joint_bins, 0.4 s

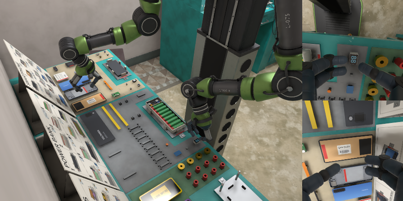R joints 16 3 81 -9 -114 -18, 417 -328 892, 14 0 -99, 99 1 14, 42, tips 0 -30 130, 12 29 131, -12 29 131. L joints -68 -31 97 -15 -104 -21, 134 164 838, 0 0 -100, 0 100 0, 19, tips 0 19 129, 12 -17 130, -12 -17 130. Torso joints 833. Base. Camera 695 623 1670, -42 -61 -67, -83 56 2

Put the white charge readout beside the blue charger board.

128 128 128 128 128 128 86 128 128 128 128 128 128 128 128 128 128 132 116 129 136 130 40 128 128 128 128 128 128 128 127 128 128 128 128 128
